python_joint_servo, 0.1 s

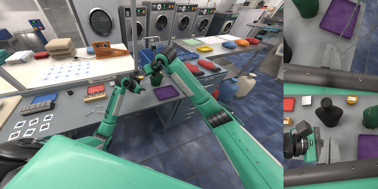R joints 66 2 -51 94 -133 89 21, 627 144 1117, 41 49 -77, 76 -65 -1, 1. L joints 23 8 -4 112 36 -89 158, 645 163 970, 58 -49 -65, -65 -76 -1, 0. Torso joints 664. Camera 133 25 1456, 67 20 -72, 29 -96 0
right.servo_j([1.146, 0.035, -0.897, 1.647, -2.315, 1.551, 0.362])
right.gripper.move(0.001)
left.servo_j([0.400, 0.144, -0.072, 1.951, 0.622, -1.545, 2.749])
left.gripper.move(0.000)
torso.move(0.664)

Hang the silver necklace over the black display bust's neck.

right.gripper.move(0.005)
